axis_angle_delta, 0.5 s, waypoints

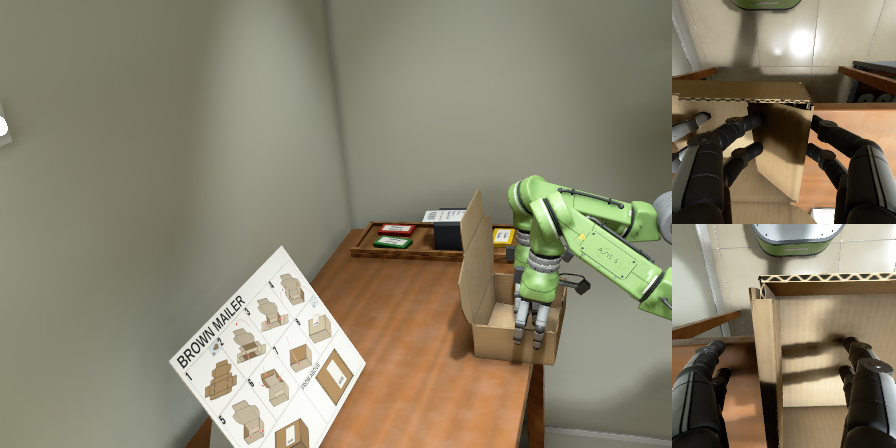R 538 -99 788, 1 2 -100, 3 100 2, 126, tips 18 -74 147, 18 74 147, -18 74 147, -18 -74 147. L 520 100 834, 18 -1 -98, 4 100 0, 51, tips 19 33 146, 18 -34 147, -18 -33 147, -18 33 146. Base. Camera 374 1415 1638, 34 -86 -38, -94 -32 -12

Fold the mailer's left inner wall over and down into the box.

right position: -0.2 -0.1 -1.1; rotation: -0.86 0.39 -0.32 1.2; gripper: 11.7; thumb: 0.0 0.3 0.2; index: 0.0 -0.5 0.1; middle: 0.0 -0.5 0.2; ring: 0.0 0.2 0.1
left position: 0.1 0.6 -1.8; rotation: 0.55 0.45 -0.70 0.1; gripper: 4.7; thumb: 0.0 -0.2 0.0; index: 0.0 0.2 0.0; middle: 0.0 0.9 0.0; ring: 0.0 -0.2 0.0
base: 0.0 0.0 0.0
